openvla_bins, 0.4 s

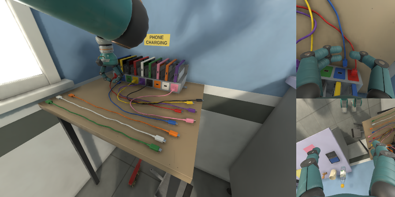R 245 -175 -82, 0 86 51, -70 -37 62, 126, tips 0 -75 146, 12 74 147, -12 74 147. L -187 -88 576, 1 86 52, -96 -14 25, 16, tips 0 17 129, 12 -16 130, -12 -16 130. Base. Head 46 31. Camera 254, 0 -86 -52

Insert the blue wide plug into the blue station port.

128 128 128 128 128 128 255 128 128 128 128 128 128 128 128 128 130 133 132 126 115 122 36 128 128 128 128 128 128 128 128 128 128 128 128 128 128
